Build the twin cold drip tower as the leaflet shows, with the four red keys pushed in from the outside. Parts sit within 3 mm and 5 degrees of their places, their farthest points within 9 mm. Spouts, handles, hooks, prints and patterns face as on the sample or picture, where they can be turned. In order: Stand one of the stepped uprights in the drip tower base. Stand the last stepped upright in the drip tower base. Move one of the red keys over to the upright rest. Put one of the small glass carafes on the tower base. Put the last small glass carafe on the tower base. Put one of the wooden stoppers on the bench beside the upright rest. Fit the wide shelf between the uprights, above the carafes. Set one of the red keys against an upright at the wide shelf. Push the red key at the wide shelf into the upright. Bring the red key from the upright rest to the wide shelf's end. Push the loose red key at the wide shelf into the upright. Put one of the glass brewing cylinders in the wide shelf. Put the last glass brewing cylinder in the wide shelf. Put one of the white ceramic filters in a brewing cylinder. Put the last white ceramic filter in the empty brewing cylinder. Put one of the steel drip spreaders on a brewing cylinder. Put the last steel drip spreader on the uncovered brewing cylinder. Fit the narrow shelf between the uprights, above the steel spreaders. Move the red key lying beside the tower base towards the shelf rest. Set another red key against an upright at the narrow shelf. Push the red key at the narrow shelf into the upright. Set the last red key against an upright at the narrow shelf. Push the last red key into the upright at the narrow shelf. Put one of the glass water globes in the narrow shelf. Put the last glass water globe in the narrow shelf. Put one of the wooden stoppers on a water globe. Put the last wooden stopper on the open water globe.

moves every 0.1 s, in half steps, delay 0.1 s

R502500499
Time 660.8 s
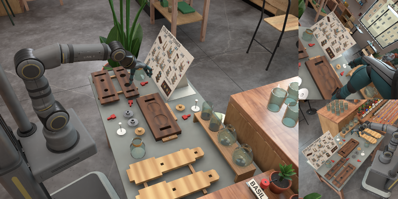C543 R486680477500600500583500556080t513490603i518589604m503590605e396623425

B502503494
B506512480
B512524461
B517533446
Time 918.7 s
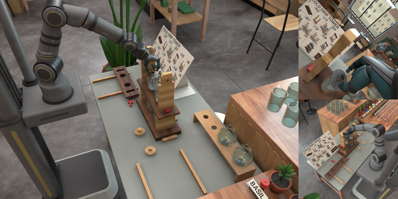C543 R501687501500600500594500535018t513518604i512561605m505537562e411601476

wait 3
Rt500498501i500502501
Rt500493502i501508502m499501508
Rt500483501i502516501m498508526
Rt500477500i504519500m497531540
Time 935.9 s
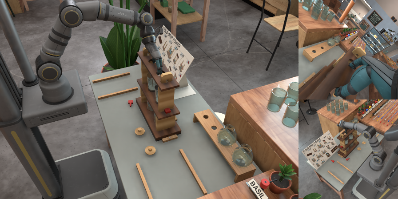C543 R505674489503600501534500406065t513502605i517580607m504580605e420607489

Rt500491500i501509498m500503500
Rt500496500i501509497m500499500
R502498499t500501500i501504499m500499500
R501488497
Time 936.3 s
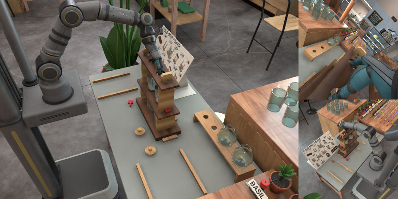C543 R505675490502600501534500406080t513493604i518588604m504585605e420608489

R499476498t500503500i500493502m500498500
R488454503t500506500i500489501m500495500
R473442509i500495501
R440450524501504502500i500499499
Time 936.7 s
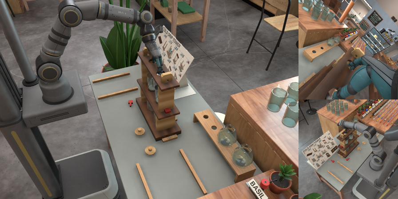C543 R505671489502600501534500406073t513497604i518583606m504582605e419607489

R410474537500508504500i500500499m499500500
R392510549501512506500t500506501i500497501m500498500
R390538554500512507500t499500500i500497500m500499500
R402568554500514507500t500499500i500498500
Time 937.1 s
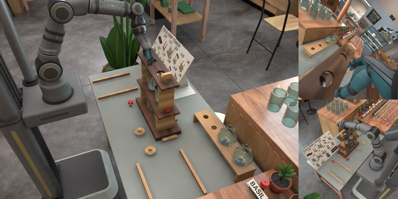C543 R492666495501600502531501405066t513501605i518580606m503579605e410602488

R414588551501514509500
R429604549500514507500
R442612544500514507500t500499500
R454622539500516504500
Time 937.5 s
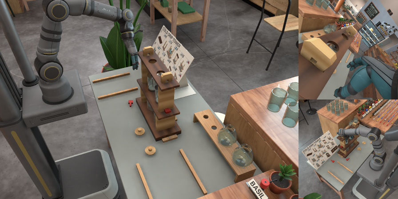C543 R476679504497600502524502403065t513501605i518578606m504578605e408601490

R465626535499516503500
R474630530499516498500
R482632525498516497500
R487634522500514496500
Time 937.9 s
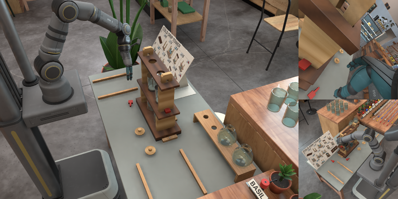C543 R469700511496600501514501401066t513500605i518578606m504578605e415607497

R493634516500514496500e558568549
R496634512500512496500
R498630508500510496500
R499620505501506497500
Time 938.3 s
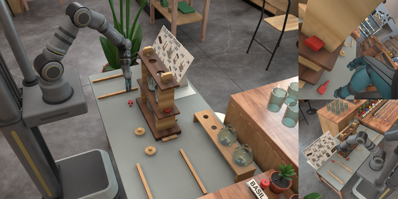C543 R468724514499600500506500400066t513500605i518578606m504578605e424618506

R499602503
R500574500
R502548499
R502524499
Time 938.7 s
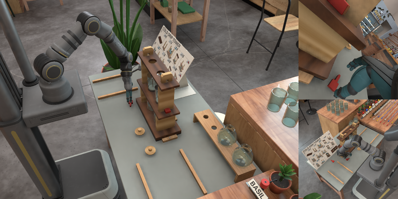C543 R467743515500600500503500400066t513500605i518578606m504578605e431632513

hold
hold
hold
R499508498
R499516498
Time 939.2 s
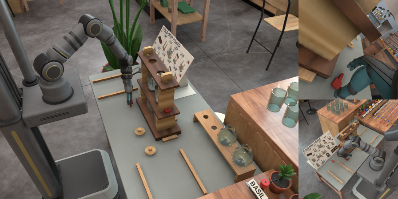C543 R468745515500600500503500400066t513500605i518578606m504578605e431633514

R501528497
R502534499499500498500
R502532499
R500528500
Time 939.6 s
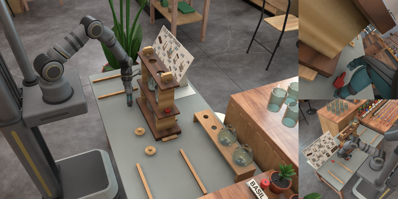C543 R468749515500600500503500400066t513500605i518578606m504578605e432636515

hold
hold
hold
R501500497t500503500i500498500m500497500
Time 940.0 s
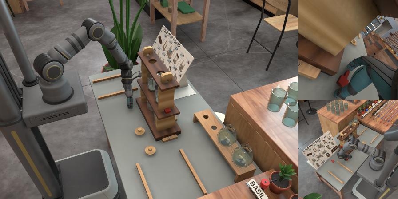C543 R468753515501600500503500400066t513500605i518578606m504578605e433639516

Rt500508500i500493500m500492500
Rt500512500i500489500m500488500
Rt500511500i500489500m500488500
Rt500511500i500489500m500489500
Rt500499500i500495500m500495500
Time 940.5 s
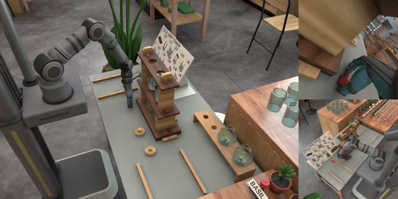C543 R468753515501600500503500400045t513510605i518568606m504567606e433639516

Rt500503499i500498499m500499499
Rt501512498i499493498m500497498
Rt501523496i499487497m500494498
Rt501524495i499486497m501492498
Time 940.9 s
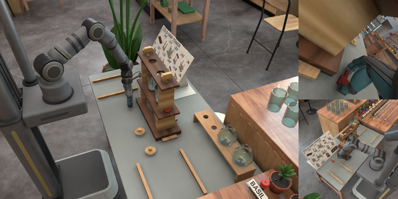C543 R468753515501600500503500400040t513512604i518564605m503564605e433639516

Rt501524494i499485497m501489498
Rt502517495i499488498m502489498
R500498500t502512497i499491498
R500490500t501507499i499494499m502492499
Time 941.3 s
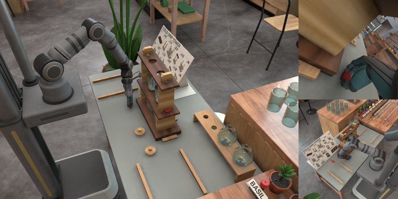C543 R468753515501600500503500400020t513525603i519555604m502560605e433639516

R498478501t501504499i498497499m501495499
R486462508500492500500t501501500i498499500m501497500e488464491
R471454517500484500500t501500500i499501500
R452462529500470500500t500499500i499502500m501498499
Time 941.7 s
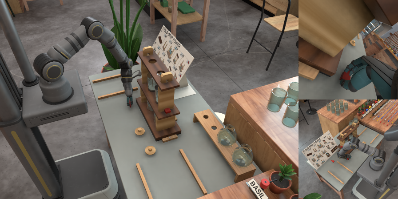C543 R466749516501600500505500400021t513523604i519555604m502559606e431634515

R442480535500462500500i499500500m501496499
R444502536501462502500
R455518527499466503500t500499501i499500501m502495500
R473528516498476501500i499501501
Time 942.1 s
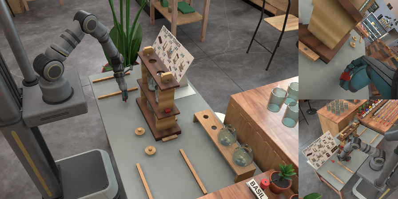C543 R457746521501600500526500403022t513522604i519554604m502559606e424630519

R486534508500484500500
R495532503i499501500
R500526500t500501500m501495499
R499516498
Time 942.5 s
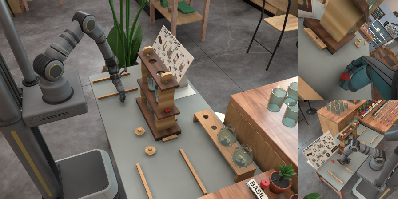C543 R455751523500600500534500406022t513521605i519554605m502558606e423633522

hold
hold
hold
Rt501500500i499503501m501497499
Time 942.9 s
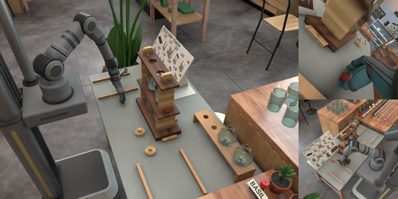C543 R454753523500600500535500406022t513521605i519554605m502558606e423634522

R502500499t500493501i499510502m501489493
Rt500484501i497521502m502480479
Rt500473500i497528501m503479465
Rt500477499i496525498m502489465
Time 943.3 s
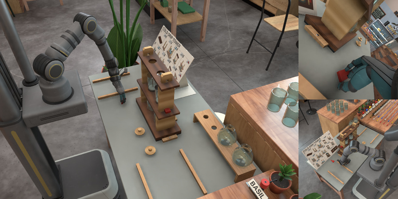C543 R454753523500600500534500406031t513511606i517568607m504542593e423634522

Ri496515497m501497480
Rt500492498i497507498m501499492
Ri498503499m500500496
Rt500497499
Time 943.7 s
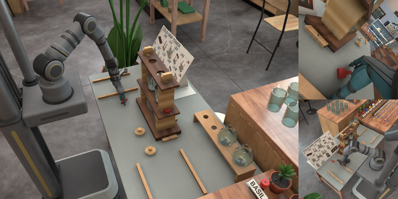C543 R454753523500600500534500406058t513491604i513588604m505535565e423634522

hold
hold
R500494500
R500486500
R500472500
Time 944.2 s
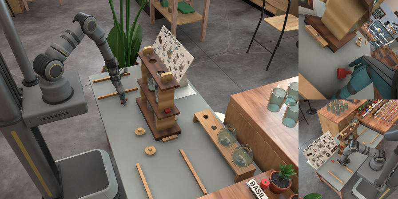C543 R454753523500600500534500406060t513490603i513589604m505536563e423634522

R501462497
R501462497
R501470497
hold
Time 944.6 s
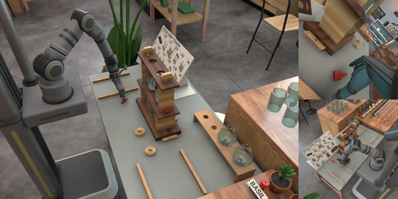C543 R454746523500600500534500406060t513490603i513589604m505536563e422629520

hold
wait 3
Ri502500500m500501509
Ri503500500m499511528
Ri504501500m498537540
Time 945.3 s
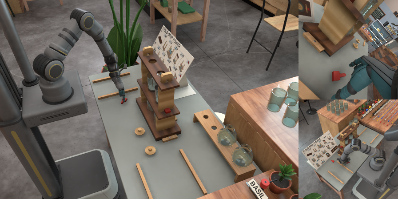C543 R454746523500600500534500406060t513490603i514588604m505536568e422628520

R502498499i503501500m499549532
Rm500543514
Rm500520502
Ri501500500m500509499
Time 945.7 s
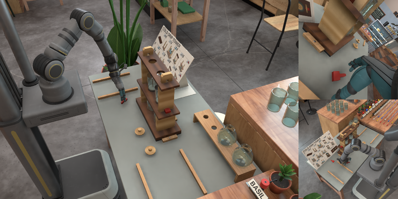C543 R455746523500600500534500406080t513490603i517589604m504581606e422628520

hold
hold
hold
R501492502t500506501i500495501m500498500
R506482506t500512501i500489501m500493500
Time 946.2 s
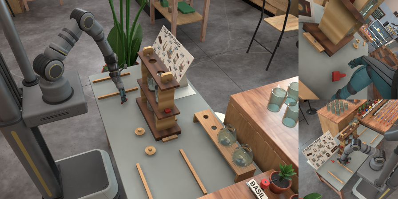C543 R455745523500600500534500406080t513490603i518589604m504589605e422628520

R513468518501498497500t500516501i500485501m500488500
R526460531501496495500t500513500i500487500m500488500
R542456554503494493500t500511500i500489500m500488500
R556460571504494491500i500495500m500489500
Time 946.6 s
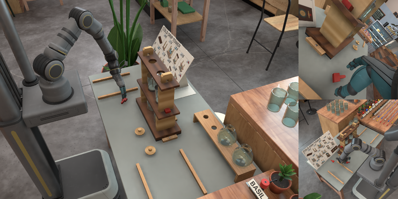C543 R456741526502600501535500406059t513504604i518574605m504579605e421626519

R567468586506492490500i500496500m500495500e510520508
R573476591506492490500m500495500
R576484592506490490500t500507500i500496500m500499500
R576494592506490490500t500501500i500499500m500498500
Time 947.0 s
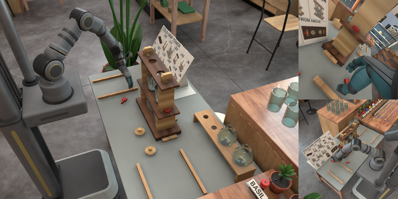C543 R469735541507600503540500408044t513511604i518568605m504569605e422631521

R575508590506488490500
R572524581506490490500
R554544559503492493500
R533556536t500499500
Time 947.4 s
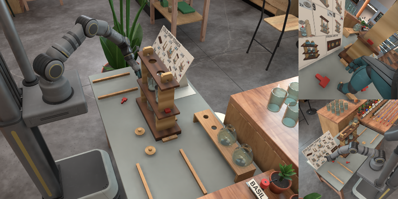C543 R481737556513599506545500411042t513512604i518567605m504568605e425644526

R515552517
R505538504
R502520499
hold
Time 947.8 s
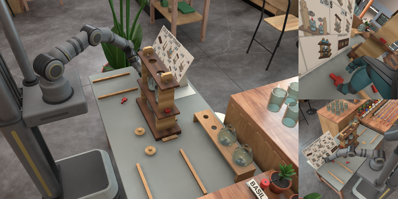C543 R484744560513599506546500411043t513512604i518567605m504567605e426652527

R501502497502500499500
hold
hold
hold
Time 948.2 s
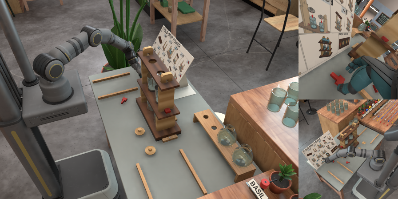C543 R484746560514599507546500411043t513512604i518567605m504567605e426653527

R502508499
R502516499
R500528500
R500532500
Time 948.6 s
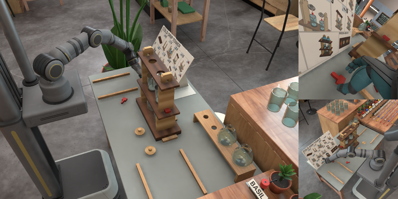C543 R484748560514599507546500411043t513512604i518567605m504567605e426655528

R500532500
R502526499
hold
R501506497
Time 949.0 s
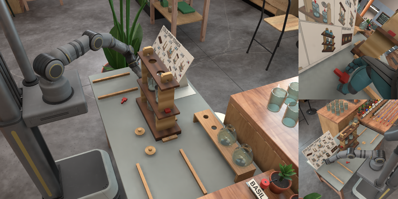C543 R484753560514599507546500411043t513512604i518567605m504567605e426660528

hold
Rt500503500i500497500m500497500
Rt500508500i500492500m500492500
Rt500512500i500488500m500488500
Rt500511500i500488500m500488500
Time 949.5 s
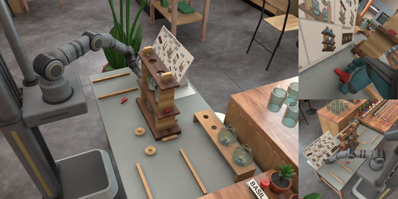C543 R484753560514599507546500411033t513516605i518562605m504562605e426660528

Rt500501500i500498500m500499500
Rt500508498i500495498m500498499
Rt501518494i499490496m500496497
Rt502523492i499486495m500493497
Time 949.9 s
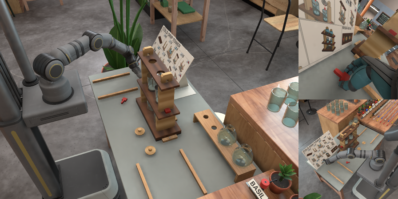C543 R484753560514599507546500411022t513521604i518556605m504557605e426660528

hold
Rt502522492i500484495m500492497
hold
R500490500
